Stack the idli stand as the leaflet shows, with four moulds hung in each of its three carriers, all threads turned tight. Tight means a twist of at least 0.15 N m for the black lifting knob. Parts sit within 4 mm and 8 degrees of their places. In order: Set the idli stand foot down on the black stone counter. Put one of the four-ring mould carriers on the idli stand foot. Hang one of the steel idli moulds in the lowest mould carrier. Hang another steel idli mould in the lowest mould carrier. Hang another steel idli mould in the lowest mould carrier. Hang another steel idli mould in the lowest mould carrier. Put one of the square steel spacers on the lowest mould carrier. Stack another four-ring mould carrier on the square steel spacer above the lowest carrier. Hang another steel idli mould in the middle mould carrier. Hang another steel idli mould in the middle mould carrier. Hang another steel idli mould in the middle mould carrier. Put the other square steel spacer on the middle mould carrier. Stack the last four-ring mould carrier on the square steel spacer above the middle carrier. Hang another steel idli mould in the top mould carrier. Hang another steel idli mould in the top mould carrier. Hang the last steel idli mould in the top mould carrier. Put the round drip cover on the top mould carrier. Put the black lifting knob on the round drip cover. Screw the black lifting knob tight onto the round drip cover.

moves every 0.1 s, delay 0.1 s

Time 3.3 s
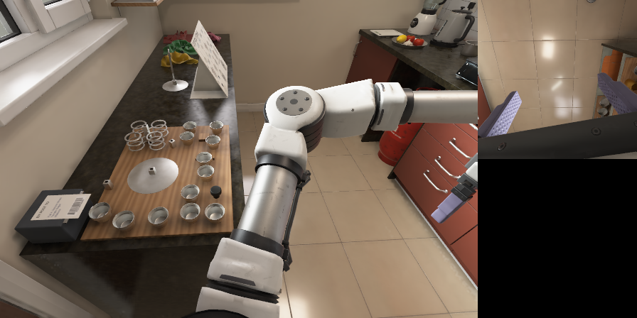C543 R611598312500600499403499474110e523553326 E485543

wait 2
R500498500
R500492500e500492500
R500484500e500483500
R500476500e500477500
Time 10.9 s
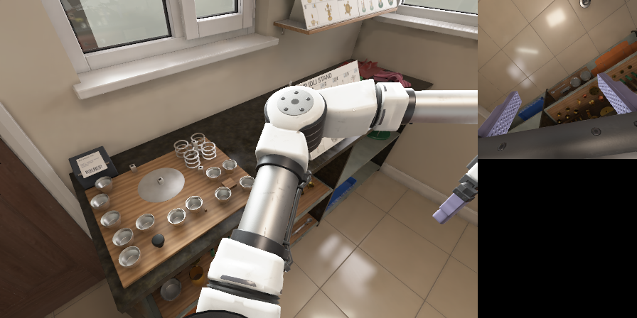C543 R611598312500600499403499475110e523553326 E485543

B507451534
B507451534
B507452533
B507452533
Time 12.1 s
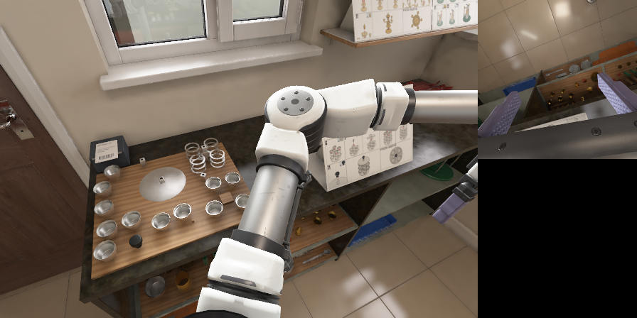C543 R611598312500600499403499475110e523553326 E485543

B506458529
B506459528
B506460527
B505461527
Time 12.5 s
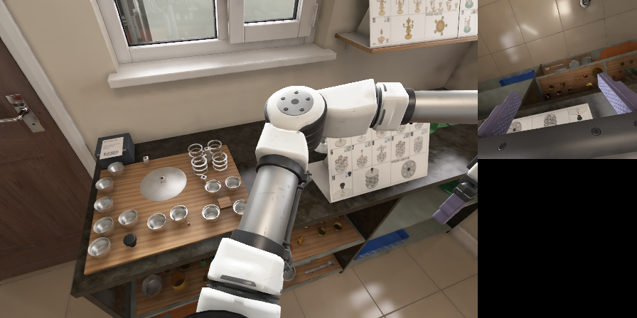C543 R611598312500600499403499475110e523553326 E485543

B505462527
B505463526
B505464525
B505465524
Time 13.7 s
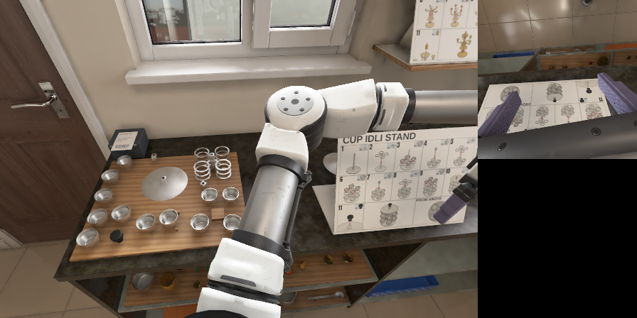C543 R611598312500600499403499475110e523553326 E485543

B503476517
B503478516
B503479514
B503480513
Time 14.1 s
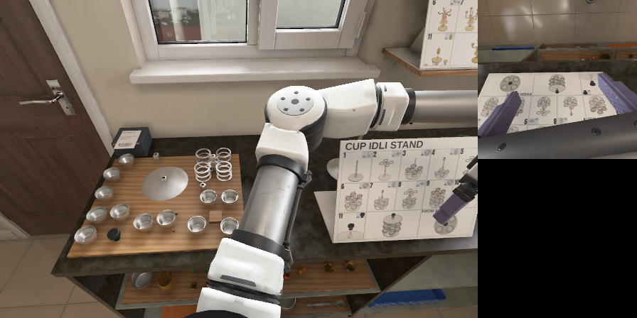C543 R611598312500600499403499475110e523553326 E485543

B502481513
B502483512
B502485511
B502486510
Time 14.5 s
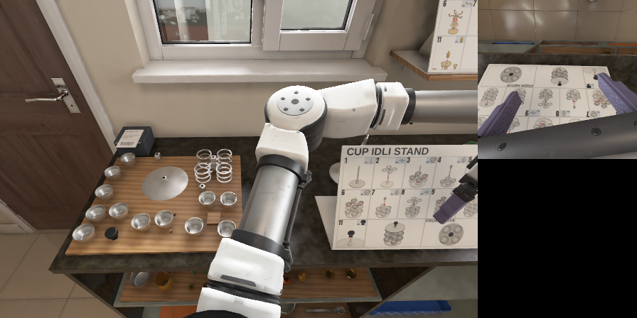C543 R611598312500600499403499475110e523553326 E485543

B501487509
B501488508
B501490506
B501492506
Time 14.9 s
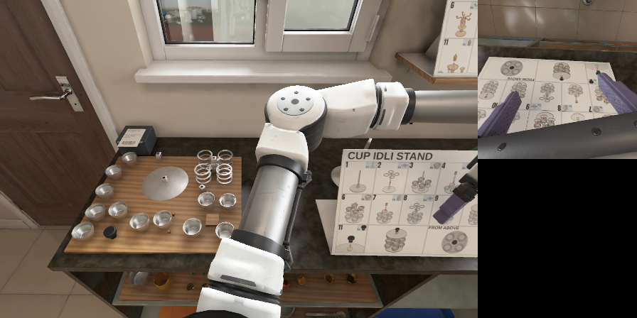C543 R611598312500600499403499475110e523553326 E485543

B501494505
B501495504
B501496502
hold
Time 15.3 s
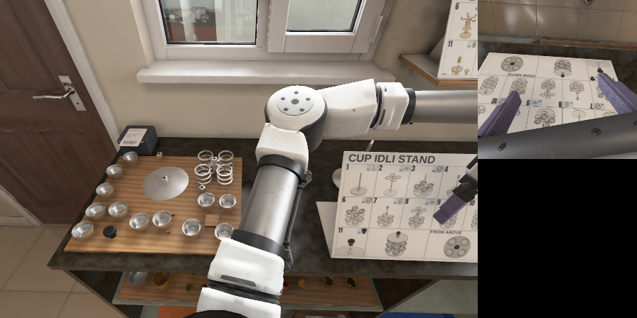C543 R611598312500600499403499475110e523553326 E485543

hold
hold
R500492500
R500483500
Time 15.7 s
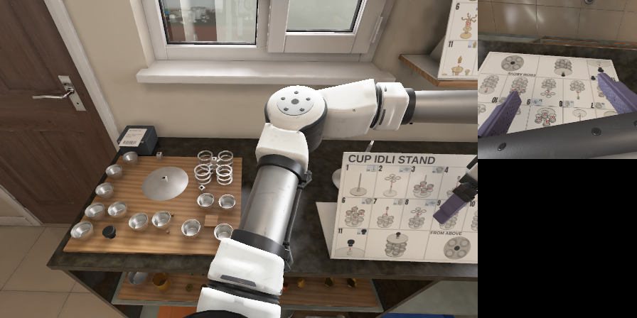C543 R611598312500600499403499475110e523553326 E485543

R500468499
R500458499
R500452501
R499453503499498500500
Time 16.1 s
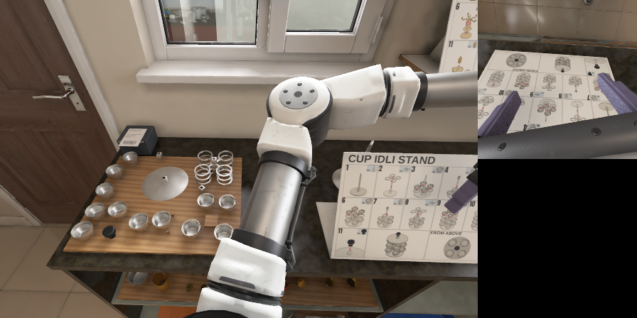C543 R611587312500600499403500475110e524548323 E485543

R499459507498495499500
R499467512497492499500
R498477520495488498500
R498485527493483497500
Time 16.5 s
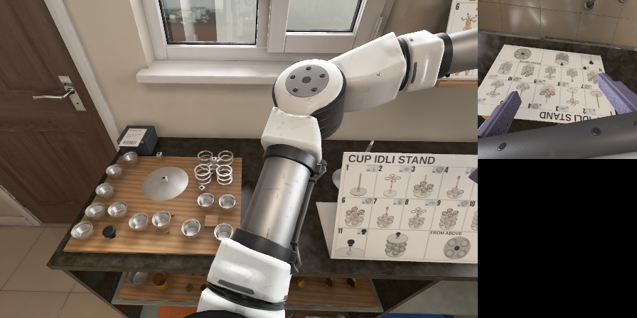C543 R611570314501600497405500469110e525541320 E485543

R497495535491479495500
R497502541490475494500
R497509548490472492500
R498514551490470490500
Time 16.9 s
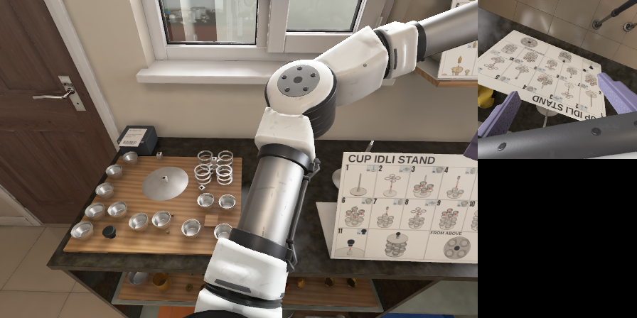C543 R610566328509599486418500443110e522542322 E485543

R498516553491469489500
R498516554492468488500
R498515554493468487500
R497516554495468486500
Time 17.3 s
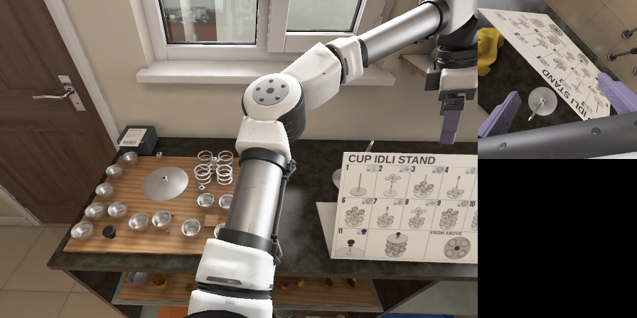C543 R609572349530594482450500414110e514549327 E485543

R495516553497468485500
R493515552498468485500
R490515549500469485500
R489517544502470485500
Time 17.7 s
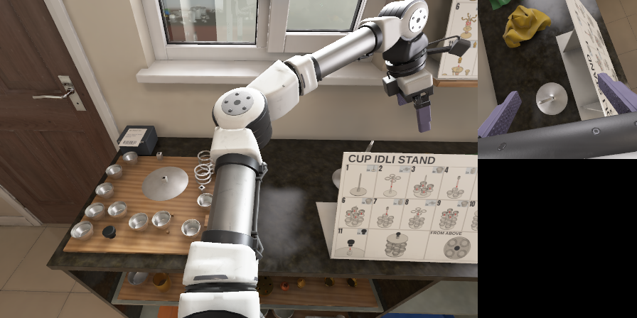C543 R607579371554584496493499400110e501557331 E485543

R488520536503473487500
R489523528503478490500
R493524518502486493500
R496523511501492496500
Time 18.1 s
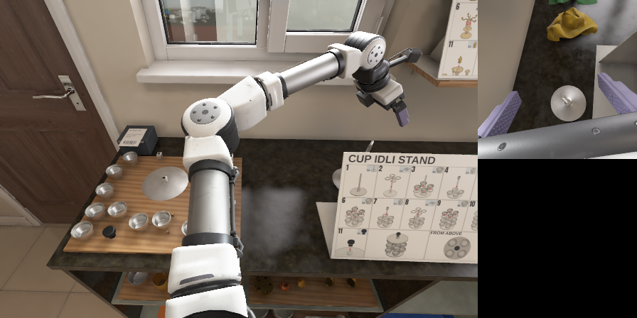C543 R603587386565573521531500405110e487562332 E485543

R498518505501496498500
R499512501
R499506500
hold
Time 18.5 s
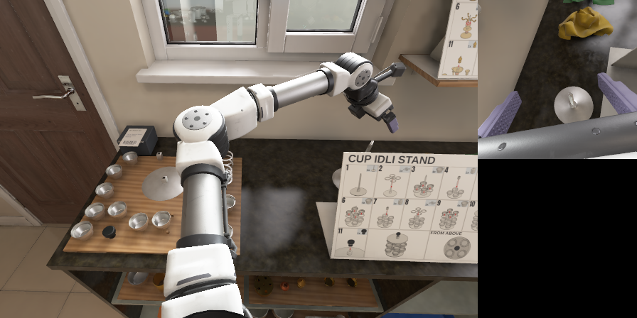C543 R602594389566570527538500408110e484566332 E485543

hold
hold
R501504500
R501510500
R501519500
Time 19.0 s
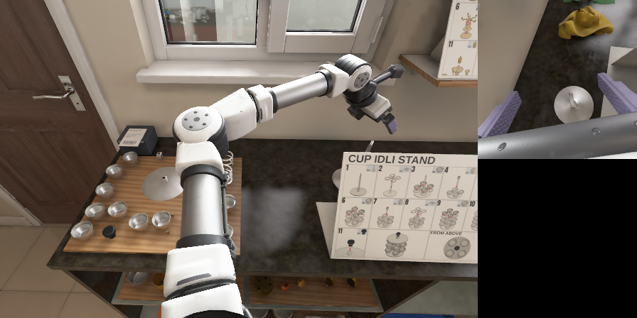C543 R602595389566571527538500408110e484566333 E485543

R501525500
R501529501
R501530501
R501530501
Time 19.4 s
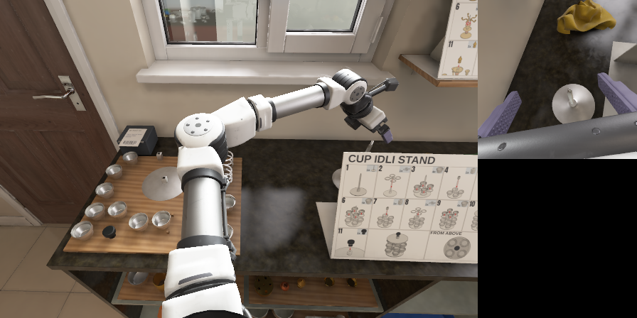C543 R602605389565571527538500408110e483570333 E485543

R501531500
R501530500
R501528500
R501521501
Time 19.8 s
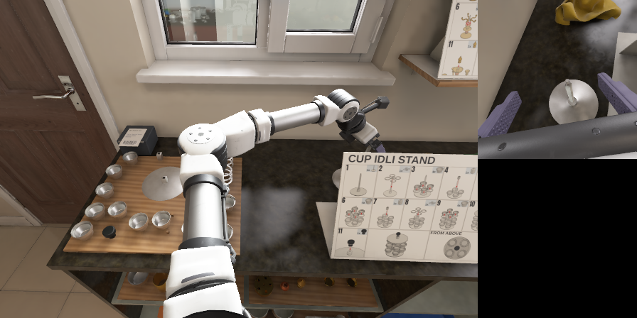C543 R602617389565571527538500408110e483576333 E485543

R501514500
R500507500
R500502500
hold
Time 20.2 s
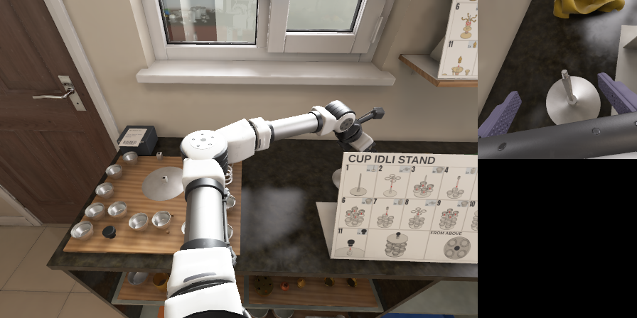C543 R603624389566571527538500408110e483580334 E485543

hold
R501499499500503500460
R503499498500506500460
R505499497500510500460
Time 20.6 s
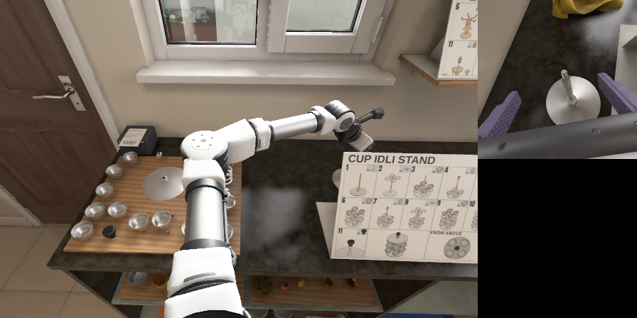C543 R603623389566571525536500407110e483580334 E485543

R505499496500514500500
R506498496500516500460
R506499495500517500460
R506499495500517500462
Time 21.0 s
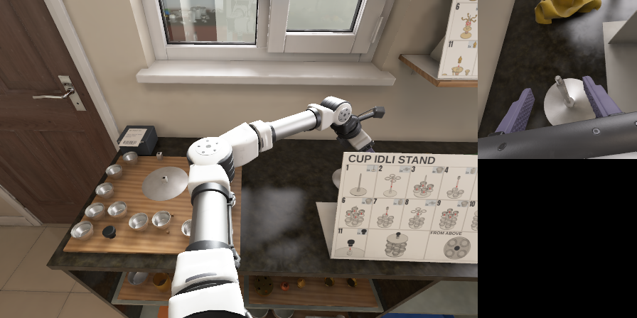C543 R605623388570571512517500401063e486584334 E485543

R505499496500515500500
R504497497500511500500
R503497498500508501468
R501499499
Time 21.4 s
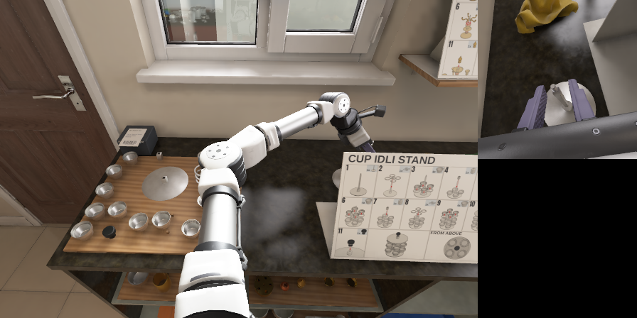C543 R607622386571570498498500400025e492587334 E485543

R500502500
hold
hold
R500496500
R499489500501499500500
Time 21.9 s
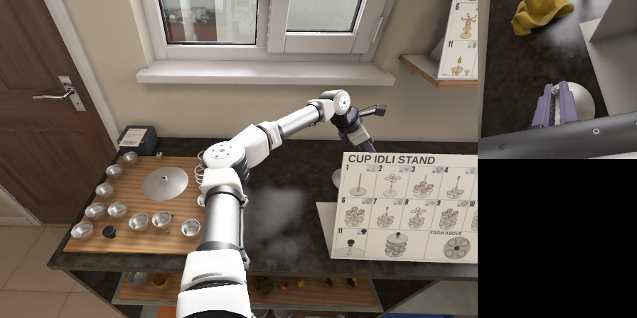C543 R607622386571571496495499400008e494587334 E485543

R490480501501496500500
R479474502501491499500
R463477503500486499500
R455487503500483499500
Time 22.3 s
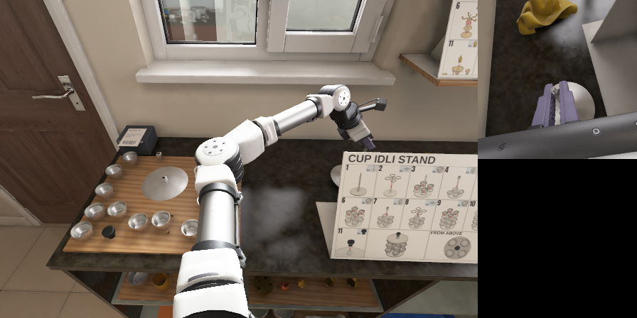C543 R603616386570571501501500400008e489584334 E485543

R456493504500484500500
R464495502500486500500
R475494501500490500500
R484496501500494499500
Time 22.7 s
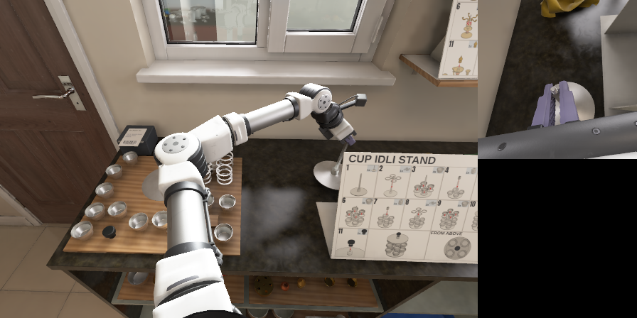C543 R587613388568571517524500403008e470579331 E485543

R493496501
hold
hold
hold
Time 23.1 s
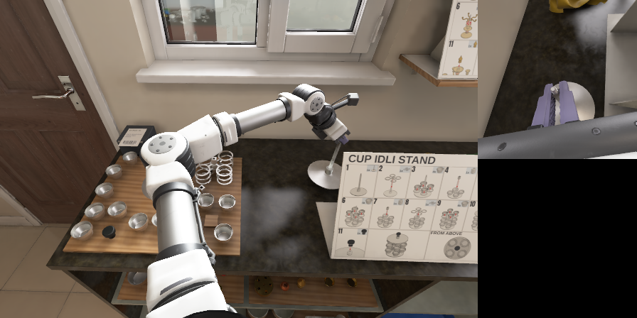C543 R583613388568571520529500404008e466578329 E485543

hold
R499497499
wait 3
B501501500
B503506500
B507514500
B511522500
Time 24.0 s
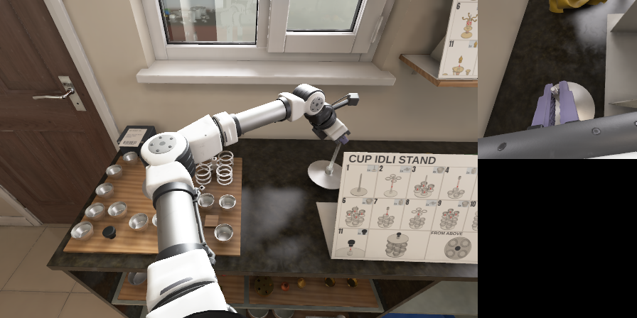C543 R583613388568571520529500404008e466578329 E485543

B514528501
B517533501
B519537500
B521541500
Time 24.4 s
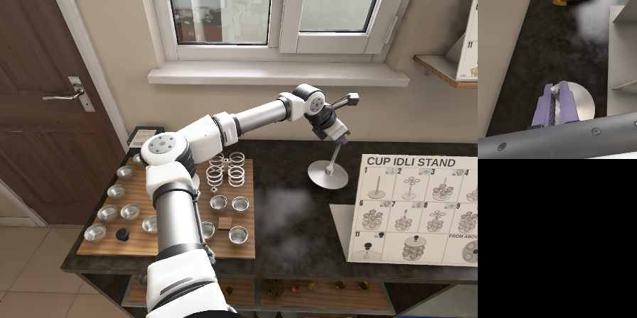C543 R583613388568571520529500404008e466578329 E485543

B522543500
B522543501
B521541501
B520539501
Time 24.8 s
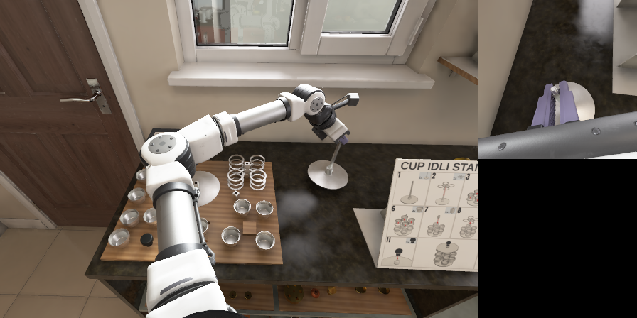C543 R583613388568571520529500404008e466578329 E485543

B518535500
B516530500
B512524500
B509518500
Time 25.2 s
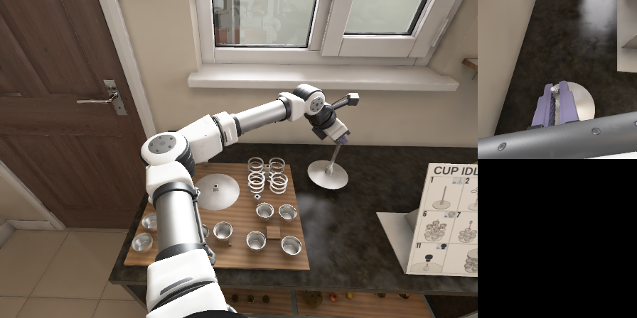C543 R583613388568571520529500404008e467578329 E485543

B505511500
hold
hold
hold
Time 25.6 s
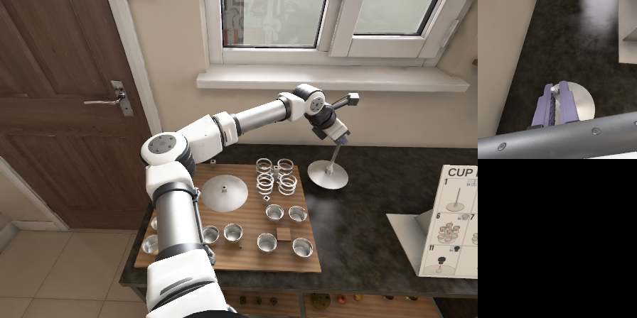C543 R583613388568571520529500404008e467578329 E485543

hold
hold
hold
hold
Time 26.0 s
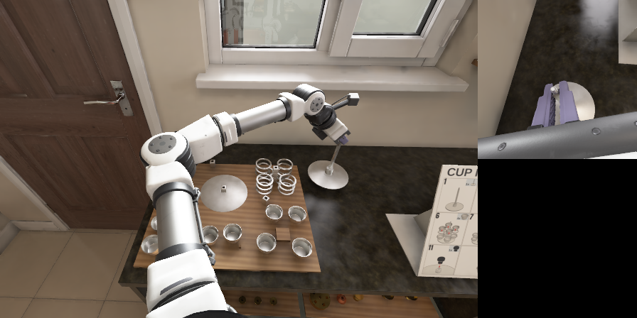C543 R583613388568571520529500404008e466578329 E485543

R499497490
R500496480
R501495463
R501495453
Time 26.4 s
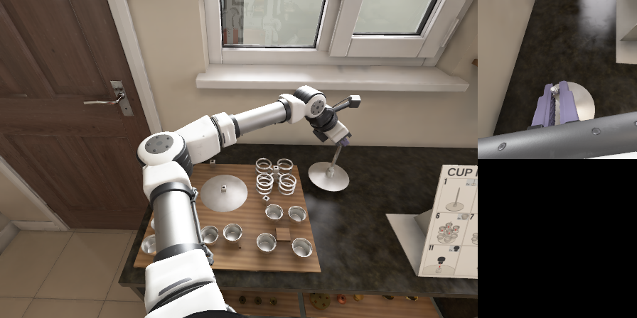C543 R583613384568571520529500404008e465577329 E485543

R501500450499501500500
R500504457
R500508473
R500509487
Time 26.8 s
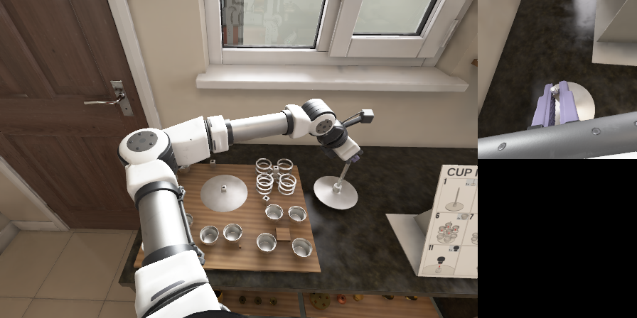C543 R584613366568571520528500404008e458573326 E485543

R499505497
R499501499
hold
hold
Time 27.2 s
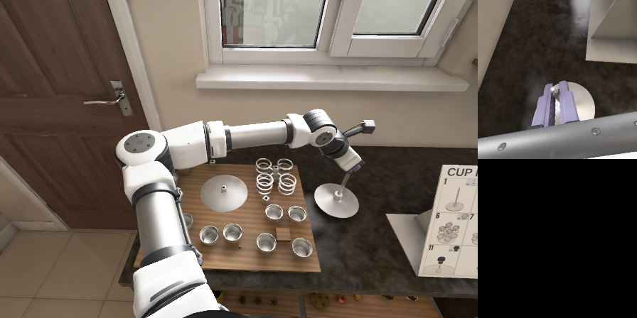C543 R584617363568571519528500404008e457574326 E485543

hold
R499500500
R499502500501500499500
R499504500
R499503500
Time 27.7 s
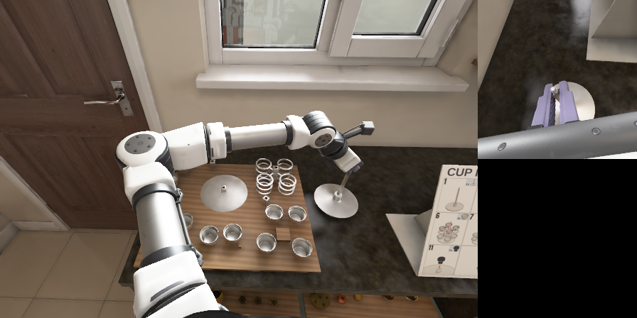C543 R584618363568570520528500404008e457575326 E485543

R499503499
R500503499500500500500
R500504499
R499503500
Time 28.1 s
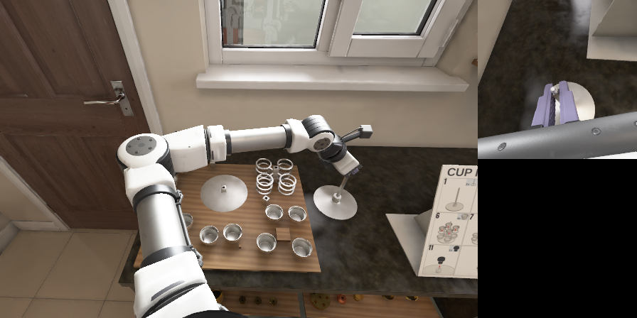C543 R584620363568571520528500404008e457576326 E485543

R499503500
R499497499
hold
hold
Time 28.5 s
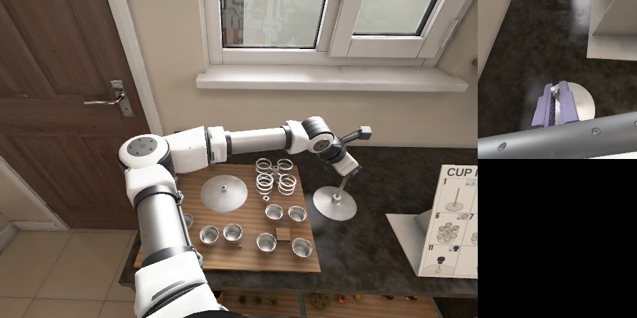C543 R584621363568571520528500404008e457576326 E485543

hold
hold
hold
R500499500500500500534
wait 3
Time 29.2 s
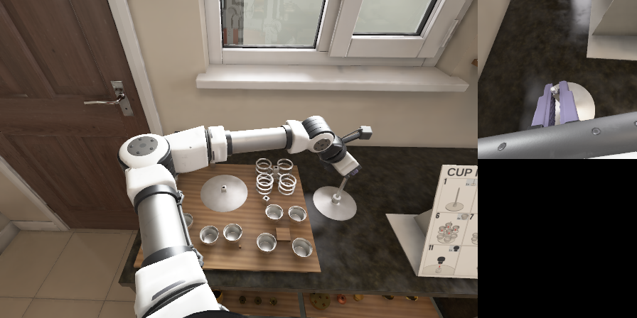C543 R584621363568571520528500404008e458576326 E485543

hold
hold
hold
hold
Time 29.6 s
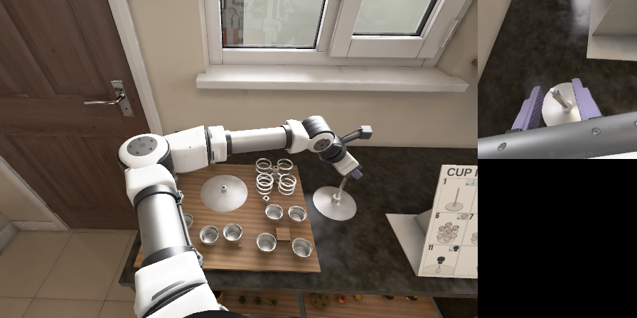C543 R584621363568571520528500404042e458576326 E485543

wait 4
R500501500
hold
hold
hold
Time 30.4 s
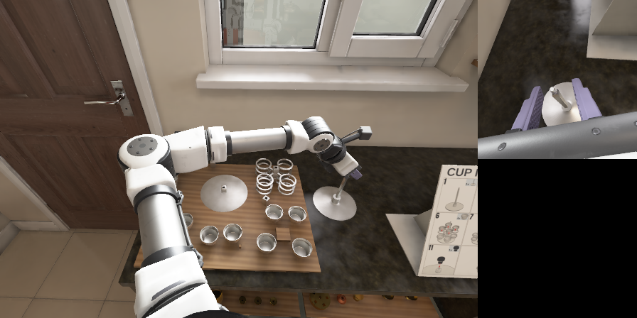C543 R584621363568571520528500404042e458576326 E485543

R496496499
R492492498
R485485496
R478481496500501500500
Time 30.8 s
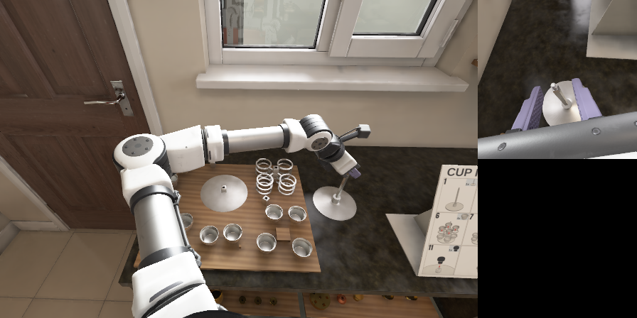C543 R582619363568571520528500404042e456576325 E485543

R470484501500503500500
R465493508500505500500
R460502518500507500500
R455508523500509500500
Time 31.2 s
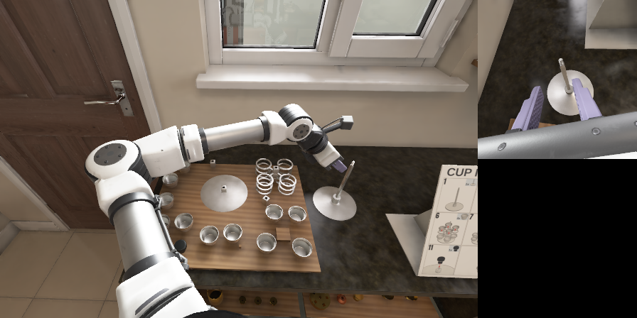C543 R569614364569570517524500403042e447575320 E485543

R453510526500511500500
R453510526500511500490
R453510526500510501500
R454511525500510501500
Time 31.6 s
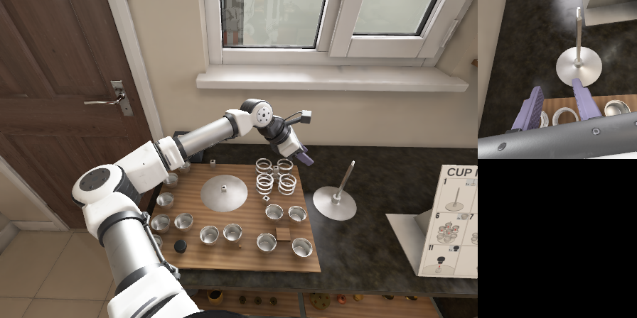C543 R550618375571570507509500400042e440586315 E485543

R459513522500509500500
R467516518500508500500
R480516511
R491514505500502501500
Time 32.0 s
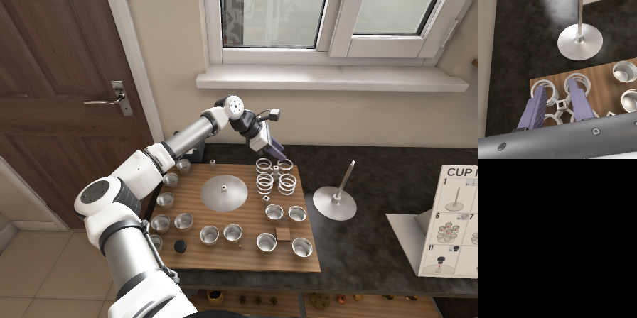C543 R535623383571570498497500400032e438592313 E485543

R498509501
hold
hold
hold
R500506500
